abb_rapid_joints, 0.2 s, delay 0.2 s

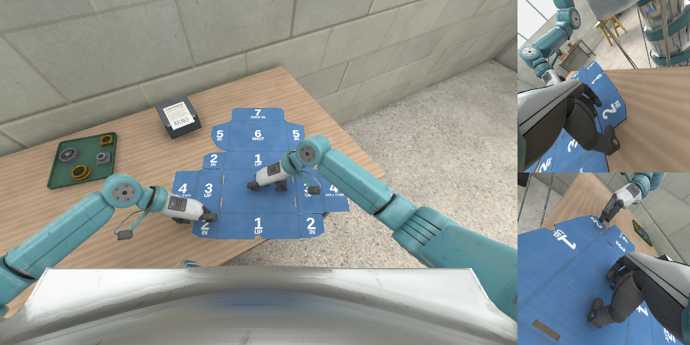R joints 32 19 -49 88 60 -68 -51, 395 -29 -1, 0 0 -100, -1 100 0, 29, tips 17 17 107, 16 77 107, 6 43 74. L joints 4 46 -30 114 74 -63 -62, 290 171 13, 0 -9 -100, -1 100 -9, 28, tips 17 -17 106, 16 -77 107, 6 -43 74. Torso joints 356. Base. Head 0 60. Camera 117 0 595, 50 0 -87, 0 -100 0
T_ROB_R: MoveAbsJ [32.5,19.0,-49.2,88.0,60.0,-67.9,-50.6], vmax, fine, tool0;
T_ROB_R: g_MoveTo 28.5;
T_ROB_R: Set_thumb [16.5,16.5,106.6];
T_ROB_R: Set_index [16.1,76.7,106.9];
T_ROB_R: Set_middle [6.2,43.4,73.9];
T_ROB_L: MoveAbsJ [4.3,45.8,-29.6,114.0,74.5,-63.0,-61.9], vmax, fine, tool0;
T_ROB_L: g_MoveTo 28.2;
T_ROB_L: Set_thumb [16.5,-17.1,106.5];
T_ROB_L: Set_index [16.3,-77.3,107.5];
T_ROB_L: Set_middle [5.9,-43.3,74.4];
Set_torso [355.7];
Set_base [0.0,0.0,0.0];
Set_head [0.1,60.0];

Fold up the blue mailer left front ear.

T_ROB_R: MoveAbsJ [32.3,18.3,-49.4,85.5,60.4,-66.8,-52.4], vmax, fine, tool0;
T_ROB_R: g_MoveTo 29.8;
T_ROB_R: Set_thumb [14.6,15.6,106.6];
T_ROB_R: Set_index [15.3,77.8,107.9];
T_ROB_R: Set_middle [6.2,42.8,74.1];
T_ROB_L: MoveAbsJ [4.4,45.1,-30.1,112.1,74.5,-62.5,-63.4], vmax, fine, tool0;
T_ROB_L: g_MoveTo 28.3;
T_ROB_L: Set_thumb [16.4,-16.9,106.2];
T_ROB_L: Set_index [16.2,-76.9,107.5];
T_ROB_L: Set_middle [5.9,-43.2,73.7];
Set_base [-0.2,0.0,0.0];
Set_head [-0.1,60.0];
